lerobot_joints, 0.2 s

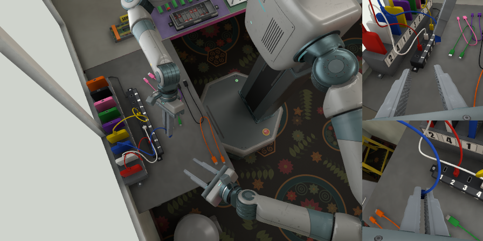R joints 64 20 -84 113 50 -68 78, 536 110 149, 25 48 -84, 31 -86 -40, 8. L joints 65 79 -94 118 122 -22 -61, 515 280 181, 36 -73 -57, -90 -44 0, 43. Torso joints 803. Base. Camera 609 388 1226, -12 -27 -96, -91 42 0
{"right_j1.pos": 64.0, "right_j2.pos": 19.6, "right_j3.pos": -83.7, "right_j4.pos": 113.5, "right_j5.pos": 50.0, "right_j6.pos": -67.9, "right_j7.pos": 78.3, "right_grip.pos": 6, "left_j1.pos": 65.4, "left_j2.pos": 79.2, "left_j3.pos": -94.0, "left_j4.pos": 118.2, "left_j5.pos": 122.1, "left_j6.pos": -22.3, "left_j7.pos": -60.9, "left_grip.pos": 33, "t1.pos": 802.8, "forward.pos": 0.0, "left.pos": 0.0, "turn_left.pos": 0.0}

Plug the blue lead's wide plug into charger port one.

{"right_j1.pos": 65.8, "right_j2.pos": 13.3, "right_j3.pos": -86.2, "right_j4.pos": 110.1, "right_j5.pos": 45.1, "right_j6.pos": -78.5, "right_j7.pos": 86.4, "right_grip.pos": 0, "left_j1.pos": 63.8, "left_j2.pos": 80.9, "left_j3.pos": -89.9, "left_j4.pos": 109.8, "left_j5.pos": 136.4, "left_j6.pos": -32.1, "left_j7.pos": -76.8, "left_grip.pos": 33, "t1.pos": 802.2, "forward.pos": 0.0, "left.pos": 0.1, "turn_left.pos": 0.0}
